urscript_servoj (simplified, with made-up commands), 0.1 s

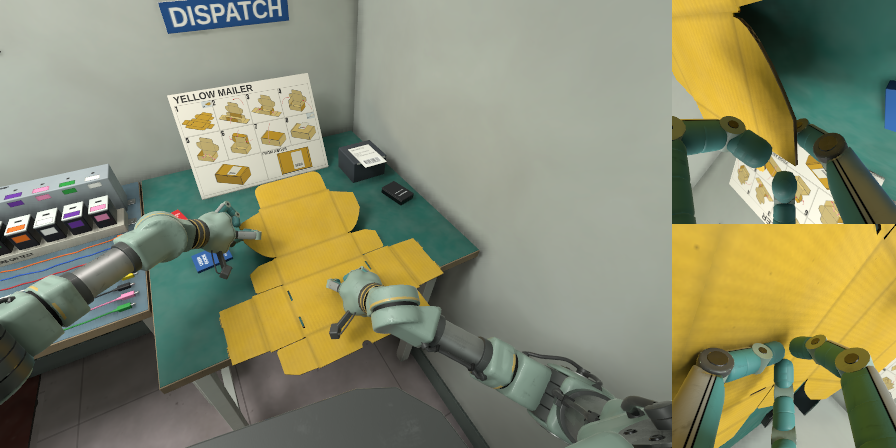R joints 15 33 -39 120 28 -83 67, 512 -176 820, 75 10 -66, 65 9 75, 8, tips 0 -8 144, 12 7 147, -12 7 147. L joints 65 21 -80 65 86 -34 -18, 700 8 870, 51 -60 -61, -19 62 -76, 10, tips 0 1 147, 17 -9 108, -17 -9 108. Torso joints 392. Base. Head -18 44. Camera 102 -25 1431, 69 -22 -69, -31 -95 0
right: servoj([0.2618, 0.5688, -0.6814, 2.1007, 0.4875, -1.4537, 1.1627])
right: rq_move(241)
right: set_thumb([0.000, -0.008, 0.144])
right: set_index([0.012, 0.007, 0.147])
right: set_middle([-0.012, 0.007, 0.147])
left: servoj([1.1309, 0.3653, -1.3918, 1.1407, 1.4923, -0.5916, -0.3063])
left: rq_move(236)
left: set_thumb([0.000, 0.001, 0.147])
left: set_index([0.017, -0.009, 0.108])
left: set_middle([-0.017, -0.009, 0.108])
set_torso([0.392])
set_base([0.000, 0.000, 0.0000])
set_head([-0.3105, 0.7638])

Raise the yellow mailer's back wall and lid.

right: servoj([0.2531, 0.5674, -0.6892, 2.0785, 0.4601, -1.4189, 1.1574])
right: rq_move(213)
right: set_thumb([0.000, -0.032, 0.152])
right: set_middle([-0.013, 0.007, 0.147])
left: servoj([1.1925, 0.4698, -1.4234, 1.4071, 1.3485, -0.6699, -0.2057])
left: set_thumb([0.000, -0.002, 0.146])
set_base([0.000, 0.000, 0.0001])
